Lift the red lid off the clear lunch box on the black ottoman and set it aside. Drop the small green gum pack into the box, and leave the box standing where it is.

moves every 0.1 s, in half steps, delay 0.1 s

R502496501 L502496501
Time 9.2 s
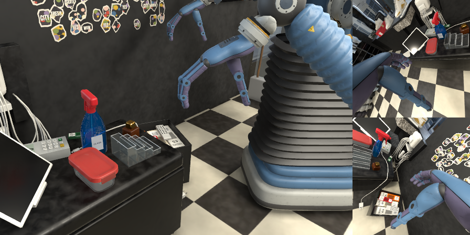C527 R515567558500600500400500497116t515473639i523611642m506611642r489611637e534522683 L527567403500600500600500503116t515527639i523389642m506389642r489388637e648585391

R497502490501498502500t500501500r500497500 L496502501504498501500t500497501i500504500m500504500r500504500
R488510470499494504500t500512504i500493501m500496500 L487514504511492501500t500496502i500505500m500505500r500505500
R479520448498490507500t500502501i500498500m500498500r500499500 L476530505517488501500i500505500m500505500r500505500
R474526430496486507500t500502501i500495500m500494500r500496500e479518446 L468542505521484502500t500496501i500501500m501500500r500504500
R469530419496484509500t500496499i500501500m500499500r500499500e478520436 L464550504526480505500t500486504i500506501m500502500
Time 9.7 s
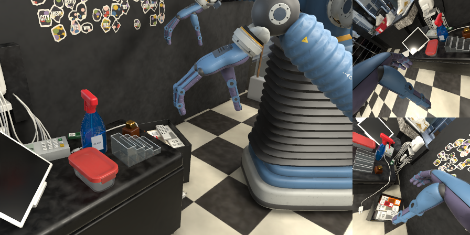C527 R511570550497600499400497492114t515478641i523607643m506608642r489609637e532524678 L523572404499600510600500509113t515523640i523395642m506394642r490394637e647588393

R467530412497484511500t500498499i500502500m500501500r500501500e477524432 L462554504527478507500t500498500i500502500
R466532408495482512500r500502500e479528427 L460556507527478509500t500493502i500505501m500503500
R464534408493482510500e482530430 L460558507529478508500t500506498i500499499
R464534408493482510500e485530432 L460554507530478510500m500501500
R464534408493482512500e488532429 L460556507528478511500
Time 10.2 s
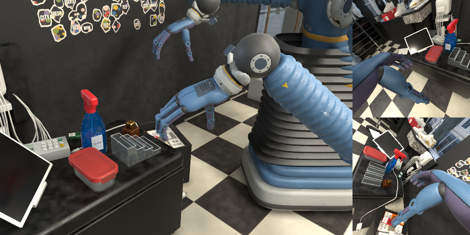C527 R501580525489599495404488476116t515475639i523608643m506608642r489609637e526529660 L511588406489593535596500529104t515517642i523398642m506397642r490396637e643604403

R464534408493482512500e491534430 L460558507527478513500
R464532408493482510500e493534429 L462558506527478513500
R464536408493482510500e495538431 L463560508525478514500
R462534409493482510500e497536430 L461558509525478516500
R463532411491482511500e499536430 L461558511526478518500
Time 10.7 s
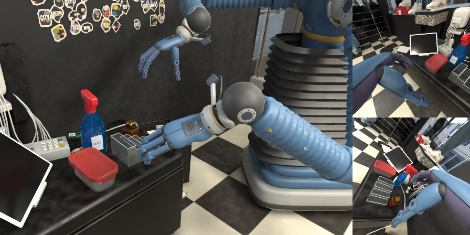C527 R490590500481597488411478461116t515475639i523608643m506608642r489609637e524536642 L499604409470579553588501548108t515520641i523397642m506397642r490396637e640621419

R464534408490482509500e501538431 L461562511524478518500
R462532409490482509500e505538428 L461558511522478519500
R462532409491482511500e508538425 L461558511522478521500
R463536411490482509500e512538424 L461560511522478521500
R464536408490482509500e515548421 L461562511522478521500
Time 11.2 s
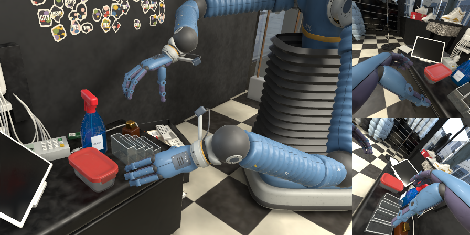C527 R480600474477595478420468449116t515475639i523608643m506608642r489609637e524544624 L487620412446559561576502565108t515520641i523397642m506397642r490396637e637636440

R463534411490482509500e524572423 L460560513521478523500
R464534417490482507500e526570422 L459564516519478524500
R467530426491486507500e525544425 L457558518517478524500
R471526435491488507500e522526429 L459556518517480522500
R478528450493490506500 L458552520514482521500
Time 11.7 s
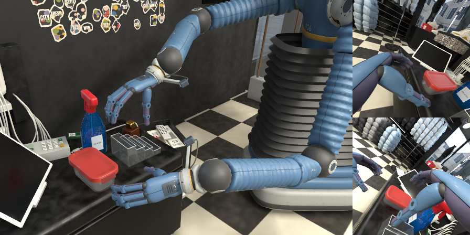C527 R470610451476591468431460440116t515475639i523608643m506608642r489609637e529556604 L475636415425534557561503579108t515520641i523397642m506397642r490396637e631646464

R480526464495494504500 L457544525512484520500e483504534
R488516479 L460532528508488514500e492498508
R496504493 L466518526504492507500
L475506522
L489498513
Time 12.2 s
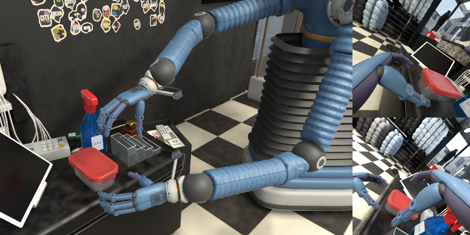C527 R466615444475590464434457438116t515475639i523608643m506608642r489609637e532559594 L463645421416519551552503585108t515520641i523397642m506397642r490396637e627648474

hold
hold
R502496501
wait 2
R503492503 L502490501
hold
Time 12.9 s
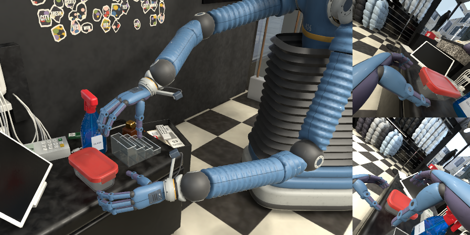C527 R466615444475590464434457438116t515475639i523608643m506608642r489609637e533559594 L463645422416520550552503585108t515520641i523397642m506397642r490396637e626648475

L501492502
hold
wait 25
L499496504
L481500520501500502500e498494478
L460504536e487490477
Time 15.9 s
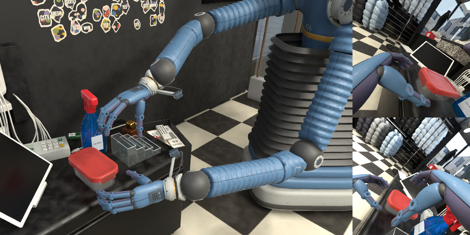C527 R466615444475590464434457438116t515475639i523608643m506608642r489609637e532559595 L462645423416519550552503585108t515520641i523397642m506397642r490396637e626648476

L454506542e470492498
L454504544t500497500i500503500m500502500r500502500
L463504537t500494500i500506500m500505500r500505500e473492501
L472498527t500494500i500506500m500505500r500505500e486490481
R502494501 L489496513t500495503i500506501m500505500r500505500e495494481
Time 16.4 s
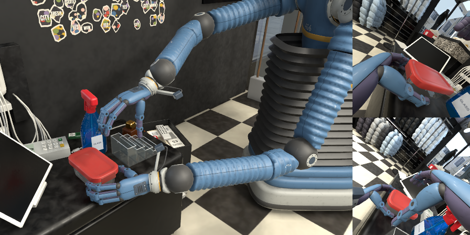C527 R466615444475590464434457438116t515475639i523608643m506608642r489609637e532559595 L451647433416519550552503585099t515515641i523402642m506401642r490400637e620647475

Lt500493501i500506501m500505500r500505500e497498490
Lt500493499i500506500m500505500r500505500
L501494502m500505500r500505500
Lt499501499i500505500m500505500r500505500
Lt500501500i500505500m500505500r500505500
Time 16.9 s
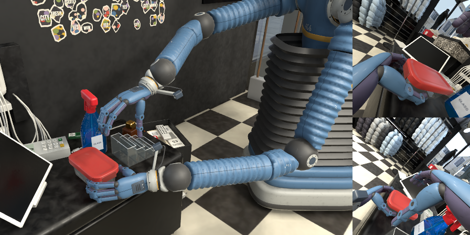C527 R466615444475590464434457438116t515475639i523608643m506608642r489609637e532559595 L450647434416519550552503585083t515507642i523410642m506409642r490408637e620646474

L501494502t500497498i500505500m500505500r500505500
Lt501497502i500501500m500501500r500505500
Lt501477508i499513499m500506499r500502500
Lt501456507i499524497m500512498r500505500
Lt501444501i498533494m500517497r500509499
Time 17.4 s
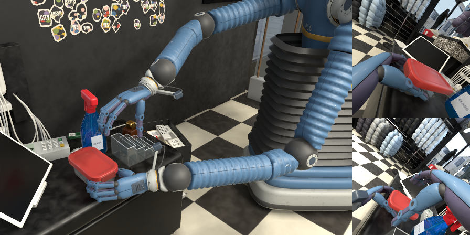C527 R466615444475590464434457438116t515475639i523608643m506608642r489609637e532559595 L450647434416519550552503585083t515509644i523410642m506411642r490413637e620646474

Lm500518496r500510499
Li498535493r500509499
hold
Lt503451500
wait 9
L502494501499500502500t503453500
L505488503493502506500
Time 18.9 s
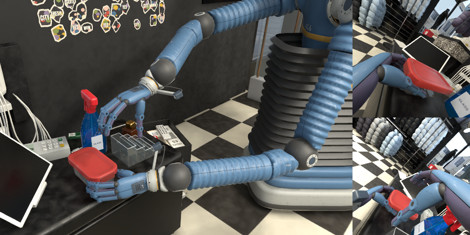C527 R466615444475590464434457438116t515475639i523608643m506608642r489609637e532559595 L450647434416519550552503585077t514502646i523409643m506410643r489412638e620646474

L507482502488502510500
L509476502485504513500e529484425
L512474505482504516500e534472399
R496494499 L513478503483504515500e527474420
R488492495499498498500 L511482503487504512500e511490472
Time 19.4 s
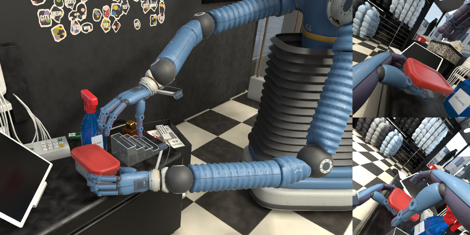C527 R466615444475590464434457438116t515475639i523608643m506608642r489609637e532559595 L452644434415517550553520582079t513503645i523409643m506410643r489412637e626643460

R483492492 L507478504486504510500t504452501m499520496e490512532
R478492489497500497500 L508476506487502512500
R467500486496500495500e517506456 L510476506487502514500
R457510489496500493500e522514446 L511476503485504514500
R467530495e524524454 L509480502487504512500
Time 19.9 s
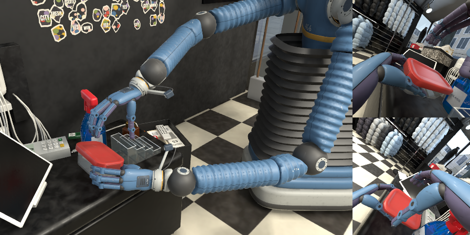C527 R459615441479590462433459438116t515475639i523608643m506608642r489609637e534557589 L454640435415514551552536577077t514502646i523409643m505410643r489412637e625646467

R480546503 L507486504490502509500
R490550503 L505490503495500505500
R491540498500500500500t500508502i500499500m500498500r500498500
R492530494t500519502i500496500m500495500r500495500 L502492499501500502500
R496522495m500495500r500495500
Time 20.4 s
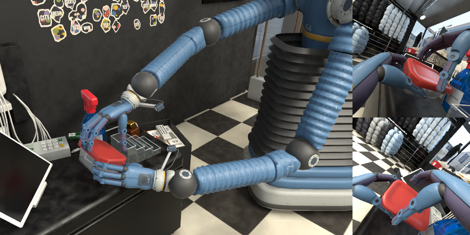C527 R454627440481590462432460438112t515480641i523607643m506607642r490607637e538563582 L455638435415512551551543574077t514502646i523409643m505410643r489412637e622647476

R499510498t500508501i500496500m500495500r500495500
Rt500504502i500496500m500495500r500495500 L501492504
Rt500504502i500496500m500495500r500495500
Rt500505500i500496500m500495500r500495500
Rt500501501i500496500m500495500r500495500
